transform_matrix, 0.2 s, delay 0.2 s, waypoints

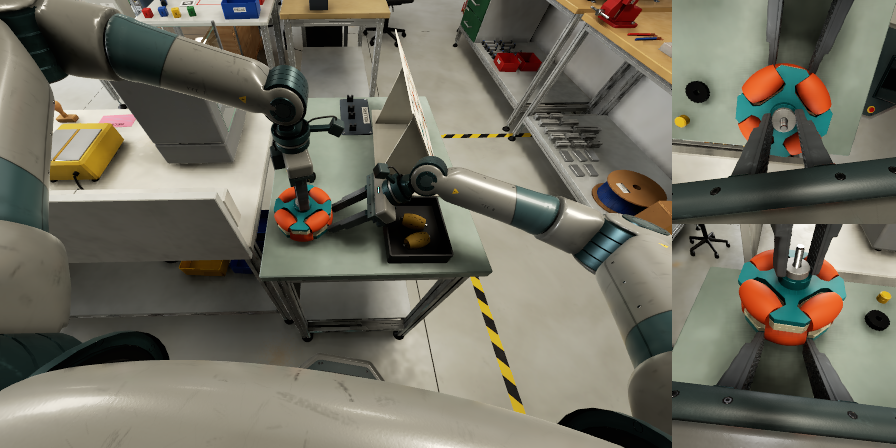R 519 73 24, -8 76 -64, 100 10 0, 55. L 512 151 96, 0 0 -100, -91 -42 0, 32. Base. Head 8 56. Camera 127 11 589, 55 8 -83, 15 -99 0
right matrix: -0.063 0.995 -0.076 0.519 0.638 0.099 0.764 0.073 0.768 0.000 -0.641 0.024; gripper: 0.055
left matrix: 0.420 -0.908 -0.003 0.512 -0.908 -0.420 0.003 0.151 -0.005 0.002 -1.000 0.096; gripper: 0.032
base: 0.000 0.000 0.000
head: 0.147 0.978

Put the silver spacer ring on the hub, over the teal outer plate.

right matrix: -0.063 0.995 -0.071 0.518 0.643 0.095 0.760 0.074 0.763 0.002 -0.646 0.024; gripper: 0.045
left matrix: 0.405 -0.914 -0.002 0.512 -0.914 -0.405 0.001 0.151 -0.002 0.002 -1.000 0.096; gripper: 0.050
head: 0.138 0.976
